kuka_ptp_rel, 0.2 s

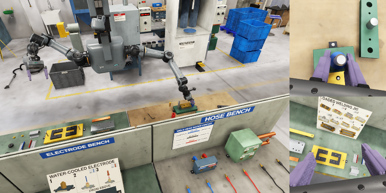R joints 60 135 -31 127 -64 31 -92, 301 -520 1444, 59 -1 -81, 34 -90 26, 94. L joints 23 78 -59 71 -35 -30 -32, 366 765 932, 17 55 -82, 96 -29 0, 30. Torso joints 590. Base. Camera 1512 -48 2072, -76 20 -62, 28 96 -3

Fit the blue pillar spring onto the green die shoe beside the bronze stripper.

L: GRIP(45.2)
